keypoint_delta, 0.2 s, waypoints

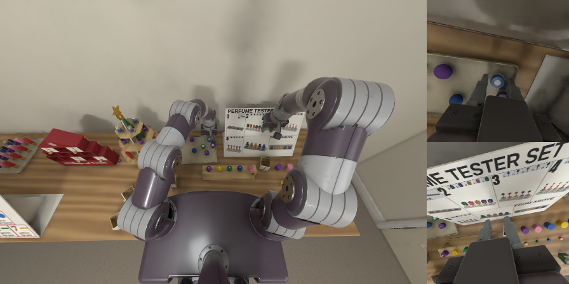R 268 562 441, 0 97 26, 100 0 0, 30. L -25 757 515, 0 100 -1, 100 0 1, 42. Base. Head 0 57. Camera 787, 0 84 54, 100 0 0

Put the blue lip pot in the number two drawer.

R500500500 L501500499459500502539500502 B500500500
